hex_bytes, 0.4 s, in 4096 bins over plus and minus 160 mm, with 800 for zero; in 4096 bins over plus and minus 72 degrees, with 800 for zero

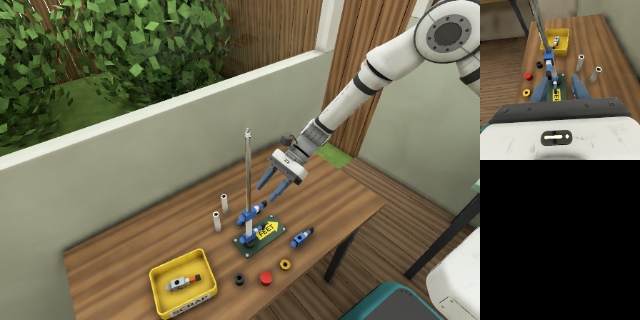R 59 579 486, -66 57 -48, -59 1 81, 46. Camera 751, -2 68 73, 100 3 0

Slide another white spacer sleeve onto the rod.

706C0D99780080080093F
